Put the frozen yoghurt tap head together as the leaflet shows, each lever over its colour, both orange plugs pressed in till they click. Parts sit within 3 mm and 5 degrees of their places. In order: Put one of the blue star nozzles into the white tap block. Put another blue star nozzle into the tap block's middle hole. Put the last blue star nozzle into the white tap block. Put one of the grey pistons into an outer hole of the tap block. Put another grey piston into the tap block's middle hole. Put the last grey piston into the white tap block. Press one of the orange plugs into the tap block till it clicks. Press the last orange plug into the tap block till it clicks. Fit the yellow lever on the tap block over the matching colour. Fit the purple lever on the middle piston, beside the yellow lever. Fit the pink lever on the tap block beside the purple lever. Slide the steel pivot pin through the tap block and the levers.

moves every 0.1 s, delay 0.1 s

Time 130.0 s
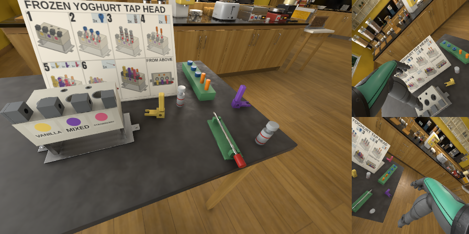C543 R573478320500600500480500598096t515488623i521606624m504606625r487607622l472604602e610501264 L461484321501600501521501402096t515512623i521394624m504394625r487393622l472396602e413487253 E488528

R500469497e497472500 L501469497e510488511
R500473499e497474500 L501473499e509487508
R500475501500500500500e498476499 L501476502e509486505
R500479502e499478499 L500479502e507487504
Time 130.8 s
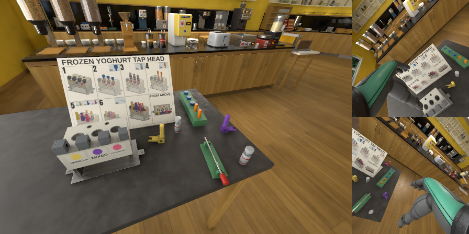C537 R570483332500600500479500598096t515488623i521606624m504606625r487607622l472604602e605506276 L458490333501600501521501402096t515512623i521394624m504394625r487393622l472396602e417502270 E488528

R500499503 L500500503499500500500
hold
hold
hold
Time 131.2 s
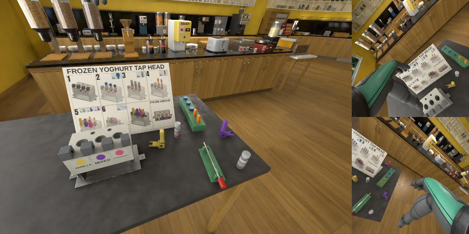C536 R570486334500600499479501598096t515488623i521606624m504606625r487607622l472604602e606508276 L458493335501600500521499402096t515512623i521394624m504394625r487393622l472396602e417504272 E488528

hold
L500498498 B500497506
B502489520
B504478538
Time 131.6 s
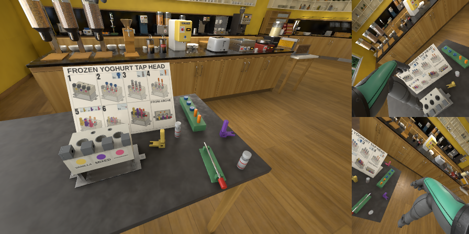C536 R570485334500600500479500598096t515488623i521606624m504606625r487607622l472604602e606508277 L458492335501600500521500402096t515512623i521394624m504394625r487393622l472396602e418504272 E488528

B506468553
B508462564
B509459569
B509460569
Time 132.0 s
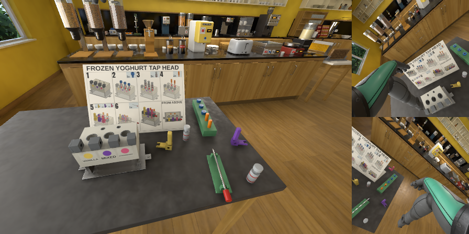C536 R570486334500600500479500598096t515488623i521606624m504606625r487607622l472604602e605508277 L458492335500600500521500402096t515512623i521394624m504394625r487393622l472396602e417504272 E488528

B508464563
B506471552
B504479537
B502490518
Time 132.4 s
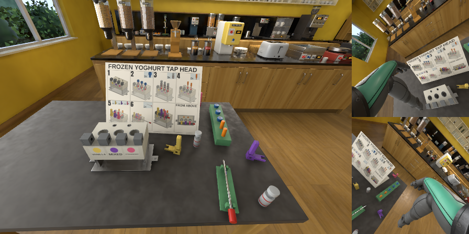C537 R570486334500600499479501598096t515488623i521606624m504606625r487607622l472604602e605508276 L458492335501600500521499402096t515512623i521394624m504394625r487393622l472396602e417504271 E488528

hold
hold
hold
hold
